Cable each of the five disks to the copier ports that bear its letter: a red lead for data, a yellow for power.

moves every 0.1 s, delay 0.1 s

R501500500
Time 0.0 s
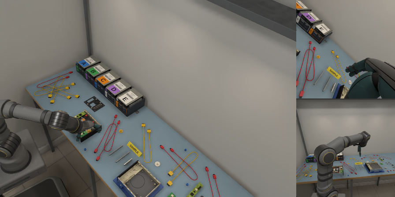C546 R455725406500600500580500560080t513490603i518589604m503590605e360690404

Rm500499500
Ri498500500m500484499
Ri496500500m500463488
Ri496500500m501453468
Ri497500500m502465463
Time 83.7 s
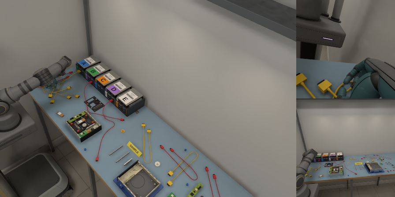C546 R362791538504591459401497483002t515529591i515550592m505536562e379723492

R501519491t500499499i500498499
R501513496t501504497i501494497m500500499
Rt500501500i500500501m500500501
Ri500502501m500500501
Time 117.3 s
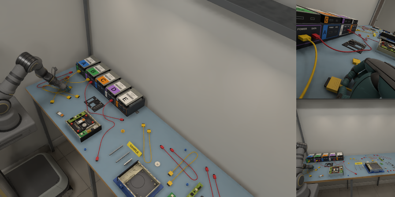C546 R388799550532588536580496440000t515530591i517542592m506537554e361701497

hold
hold
hold
Rt500504498i501497497m500499500
Rt499493502i499510501m500498503
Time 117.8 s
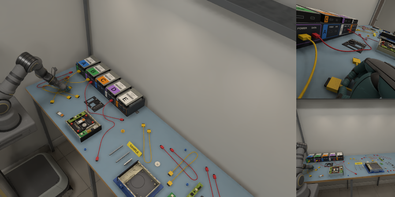C546 R388800550532588536580496440000t515530591i516542592m506538553e361702497

Rt498482503i497524502m500499507
Rt498480502i496527502m499501507
Rt498481501m499500505
Rt498484499i499509499m500500504
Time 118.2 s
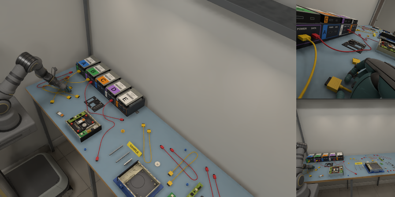C546 R388799550532587536580496440018t514519592i514562594m505537559e361701497

Rt498487499
Rt497489499m500500501
Rt498492499
hold
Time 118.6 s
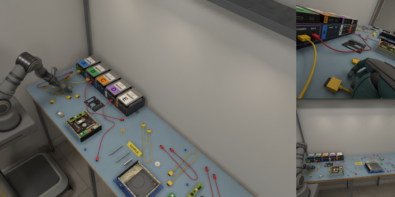C546 R388799550532587536580496440036t514506592i513571593m505537563e361701497

Rt499496499
Rt499497499
R500501501t499498499
hold
Rt499499499
hold
Rt500500499
R500500500t500501500
hold
Rt500501500
Rt501501500
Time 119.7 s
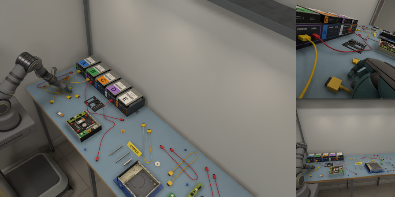C546 R388799550532588536580496440036t514505592i513571593m505537562e361701497

R501498500t501502500
R501493500
R500486500t499501501
R499480498t499507499i501494498
R497477496t499513499i501489499e496486487
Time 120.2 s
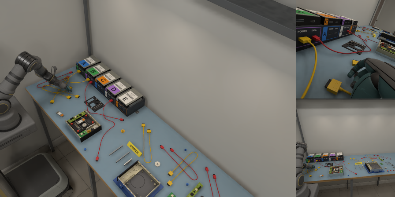C546 R388797550532588536580496440034t514507592i513571593m505537562e361700496

R495478492i501489499
R492481490t500510499i501489500
R491484488t501507500i501495500
R490486488t500502500i500499499
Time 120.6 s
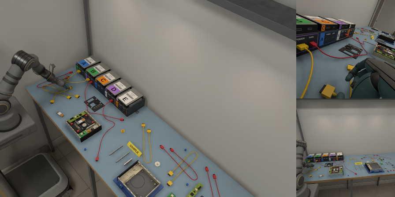C546 R386791548532588536580496440014t514521591i514557592m505537562e359696492

R492489489t499496499i500497498m500500499
R493493491t499496500i500498500m501500500
R496495494t500502500m500500501
Rm500500501
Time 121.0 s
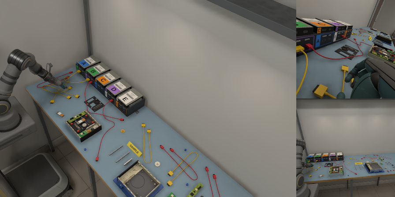C546 R383788545532588536580496440014t513519591i514555591m505537562e357692489

Rt501503500
Rt501502499i501496499m500500499
Rt501501500i500499500m500500499
Rt500501499i500498499
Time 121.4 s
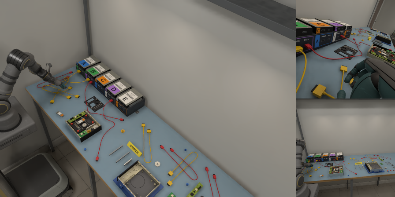C546 R383787544532588536580496440009t514524590i515553591m505537562e356691489

Rt500501500i500501500
R502502501m500500501
R504507504500499500500
R508515509
R512524514500498500500t500499500
R513529515500497500500
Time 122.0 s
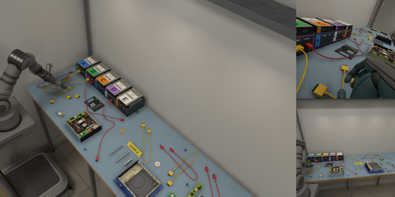C546 R384789545532588536580496440008t515525590i515554591m505536563e357693490

R511530513
R508525508
R504518504
R502511502
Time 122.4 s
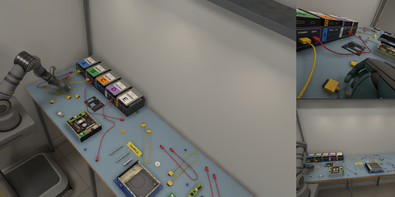C546 R387797549531588537581495442009t514524590i515554591m505536563e361700495

hold
hold
hold
Rt500504500i500496500
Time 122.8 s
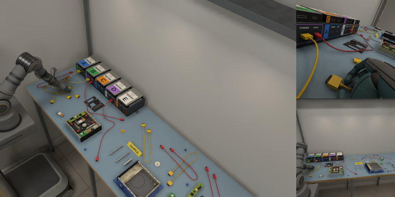C546 R387800550531588537581496442008t515524590i515554591m505536563e361701497

hold
Ri500496500
Rt500503500i501495500
hold
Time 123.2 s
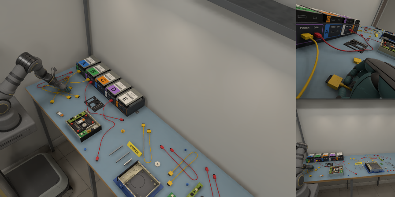C546 R387800550531588537582496442003t515527590i515550591m505536563e361702497

Ri501495500
Rt499503500i500495500
hold
Rt499504500i500496499
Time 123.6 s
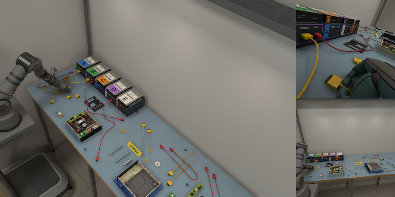C546 R387800550531588537582496442000t515529590i516544592m505536563e361702497

Rt500504500i501495499
Rt500505500
Rt499500499i500499499
Rt500504498i501496497m500500499
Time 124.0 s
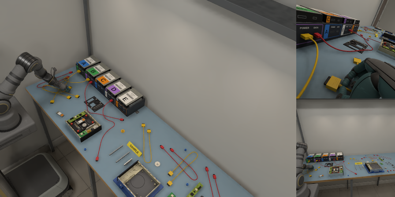C546 R387800550531588537581496442000t515530591i516543593m505536563e361701497

Rt500507496i501493495m500500497
Rt501509495i502491494
Rt500509496m500500497
R501498500m500500497
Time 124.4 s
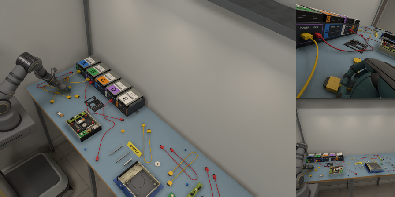C546 R387800550531588537581496442000t516531590i517543592m505537560e361702497

R502496500
R503491501m500500497
R505484503t500506497i501494496
R506481504t500504498i501496497m500500497
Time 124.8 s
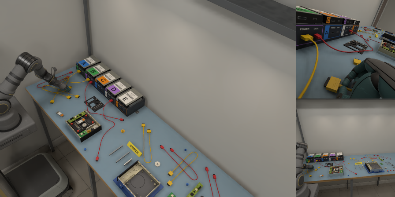C546 R388799550531588537582495442000t515531590i516543592m505537557e361701496

R506482503
R505486502m500501499
hold
hold
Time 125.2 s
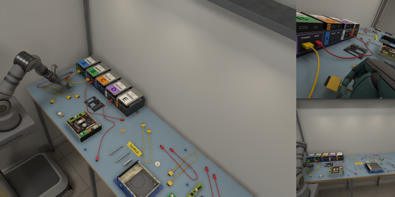C546 R389794551531588537582495442000t515531590i516543592m505537554e360698494

hold
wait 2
R502495500
R504490501
R510481503501500500500
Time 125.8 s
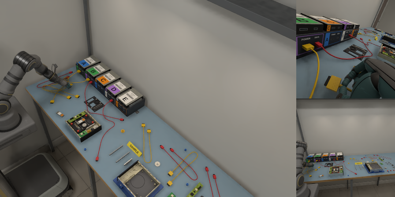C546 R390793551531588537581495442000t515531590i516543592m505538554e360698494

R517474505502499501500
R527470508505499501500
R536469511506499502500
R545475516508499502500
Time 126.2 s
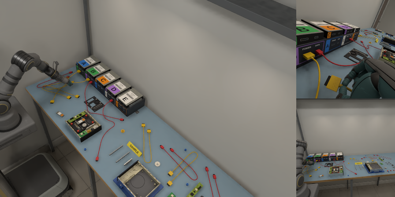C546 R393787553530587539582497443000t515531590i516543592m505538554e359695490

R549482521508499502500
R547490524508499502500t500505498i501495497e518513499
R541496525506499501500t500506498i501494497
R530499521t500507497i501493496m500500499
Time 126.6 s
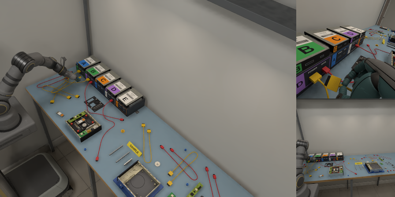C546 R407780558528585545582503443000t515531590i516543592m505538554e362695488

R520501516
R511501510502500500500t500508496i501492495
Rt500507496i500493495m500500499
Rt500505498i500495497
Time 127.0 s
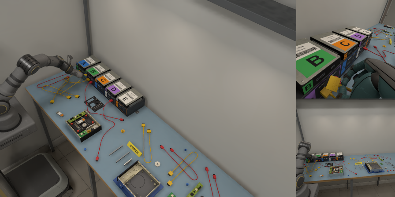C546 R414780564527583548583505444000t516531591i517543592m506538554e366699489

Rt500504498
Rm500500501
hold
hold
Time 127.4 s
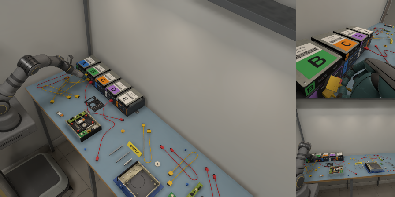C546 R415780565527583549582506444000t516531591i518543592m506538553e366700490

R500500500501500502500m500500501
R500500500502500505500
R501501500504500510500
R501502499506501515500
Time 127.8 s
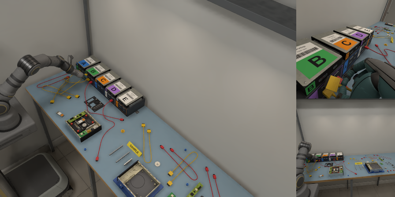C546 R415780565525583550582509444000t516531591i518543592m505538554e367700489

R502502499509501519500
R502502500510501520500
R502502501510501517500
R502501501508501513500
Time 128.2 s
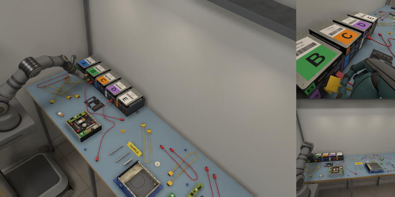C546 R415781565511582557578528444000t516531591i518543592m505538555e370700485

hold
hold
hold
hold
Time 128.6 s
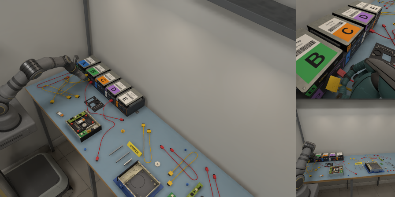C546 R415781566504579561575538446000t516531591i518543592m505538555e372700482

hold
R501500500
R502501500
R503501501
R503501502
R503500502
